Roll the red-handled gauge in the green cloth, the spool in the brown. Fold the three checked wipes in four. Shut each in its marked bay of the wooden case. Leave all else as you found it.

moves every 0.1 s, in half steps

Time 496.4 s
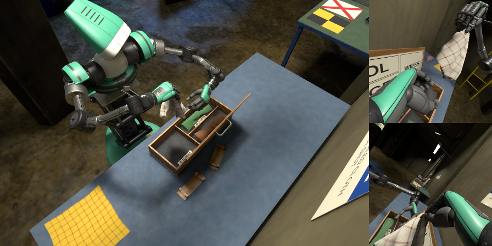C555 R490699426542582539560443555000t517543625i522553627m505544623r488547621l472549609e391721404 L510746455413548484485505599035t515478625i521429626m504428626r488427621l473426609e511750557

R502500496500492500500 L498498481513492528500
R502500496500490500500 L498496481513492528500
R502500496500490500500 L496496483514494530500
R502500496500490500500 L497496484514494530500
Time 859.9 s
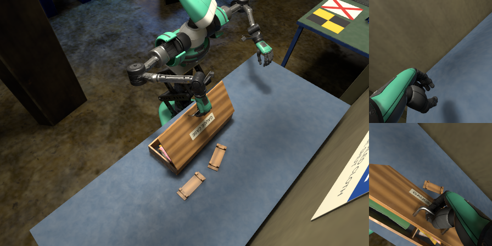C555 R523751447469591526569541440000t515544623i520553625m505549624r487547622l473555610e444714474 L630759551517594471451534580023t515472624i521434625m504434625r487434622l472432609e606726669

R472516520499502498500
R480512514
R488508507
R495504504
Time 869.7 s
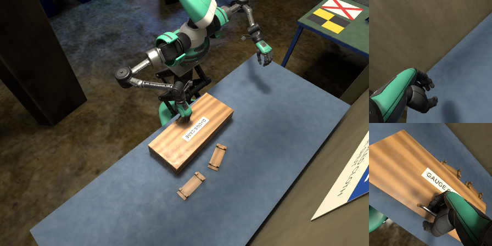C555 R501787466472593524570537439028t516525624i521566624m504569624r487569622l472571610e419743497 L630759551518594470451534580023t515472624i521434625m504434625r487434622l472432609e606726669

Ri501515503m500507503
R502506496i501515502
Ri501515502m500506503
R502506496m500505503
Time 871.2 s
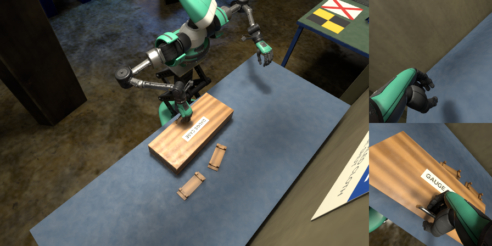C555 R502786465472593525570537439031t516525624i521572626m504570626r487569622l472571610e420743496 L630759551518594471451534580023t515472624i521434625m504434625r487434622l472432609e606726669

R505486496i500506501
R508476494i500503500m500498500
R511464491i500496499
R512456490i500492499
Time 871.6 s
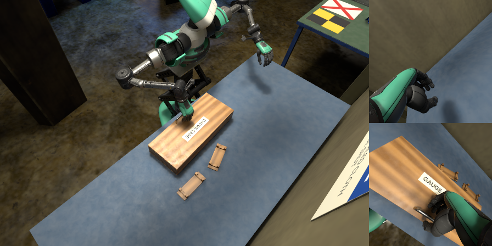C555 R504780464472593525570537439032t516525624i521575626m504568626r487569622l472571610e421741493 L630759550518594471451534580023t515472624i521434625m504434625r487434622l472432609e606726669

R511450491
R506448495
R503446497i500498500
R502446499
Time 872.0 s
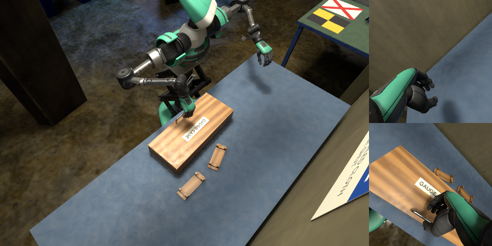C555 R505770463472593525570537439029t516525624i521569626m504568626r487569622l472571610e423737490 L630759550518594471451534580023t515472624i521434625m504434625r487434622l472432609e606726669

R500448500
R498448501
R498450501
R500456500
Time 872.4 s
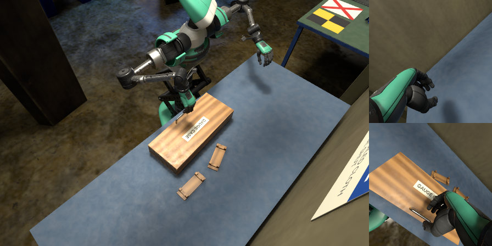C555 R505759463472593525570537439028t516525624i521568626m504568626r487569622l472571610e425734487 L630759550518594471451534580023t515472624i521434625m504434625r487434622l472432609e606726669

R500466500
R500476500
R500486500
hold
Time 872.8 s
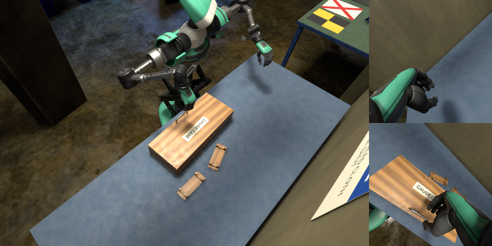C555 R505755463472593525570538439028t516525624i521568626m504568626r487569622l472571610e426733486 L630759550518594471451534580023t515472624i521434625m504434625r487434622l472432609e606726669

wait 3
B499500500
B493500500
B480500500
B466500500
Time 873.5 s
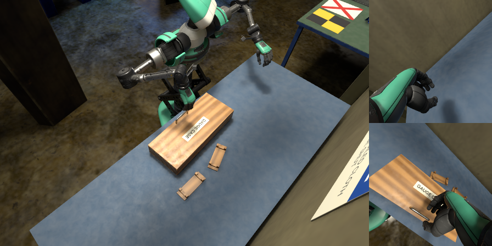C555 R504756464471592525570538440028t516525624i521568626m504568626r487569622l472571610e424732488 L629760552517594471451534581023t515472624i521434625m504434625r487434622l472432609e604726672

B453500500
B444500501
B438500501
B436500501
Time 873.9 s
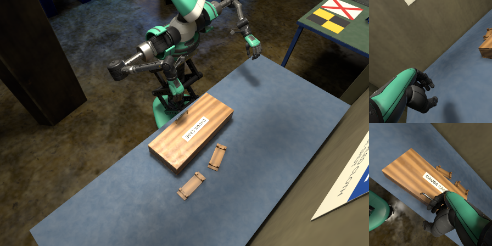C555 R487755480472593525570538440028t516525624i521568626m504568626r487569622l472571610e409732503 L612759568518594471451534580023t515472624i521434625m504434625r487434622l472432609e588726687

B437500500
B442500500
B451500500
B462500501
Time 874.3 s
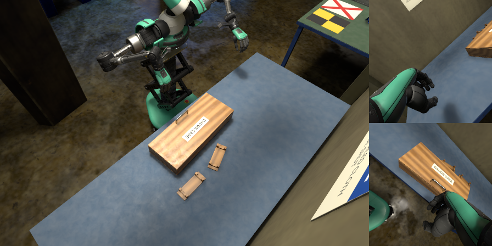C555 R470755497472593524570537440028t516525624i521568626m504568626r487569622l472571610e391732520 L595759585518594470451535580023t515472624i521434625m504434625r487434622l472432609e571726704

B476500501
hold
hold
hold
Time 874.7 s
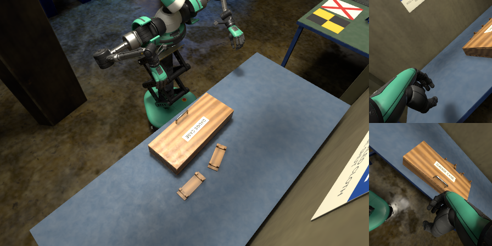C555 R466755501472593524570537440028t516525624i521568626m504568626r487569622l472571610e387733524 L591759589518594471451534580023t515472624i521434625m504434625r487434622l472432609e567726708

hold
hold
hold
hold
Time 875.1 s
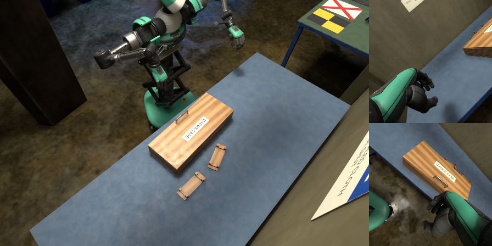C555 R466755501472593524570538440028t516525624i521568626m504568626r487569622l472571610e387732524 L591759589518594471451534580023t515472624i521434625m504434625r487434622l472432609e567726708

hold
hold
hold
hold
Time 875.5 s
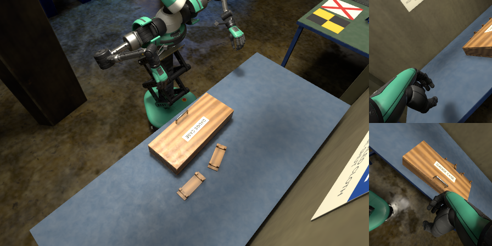C555 R466755501471593525570538440028t516525624i521568626m504568626r487569622l472571610e387732523 L591759589518594471451534580023t515472624i521434625m504434625r487434622l472432609e567726708

hold
hold
hold
hold
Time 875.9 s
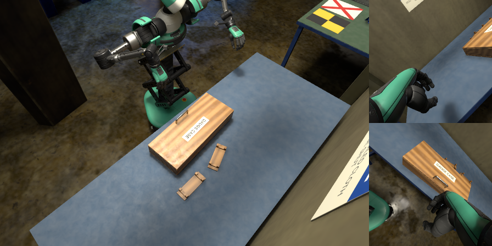C555 R466755501471593525570538440028t516525624i521568626m504568626r487569622l472571610e387732523 L591759589518594471451534580023t515472624i521434625m504434625r487434622l472432609e567726708

hold
hold
hold
hold
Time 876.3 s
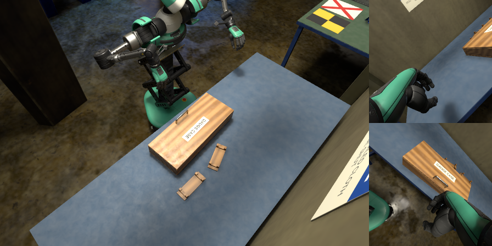C555 R466755501471593525570538440028t516525624i521568626m504568626r487569622l472571610e387732523 L591759589518594471451534580023t515472624i521434625m504434625r487434622l472432609e567726708

done
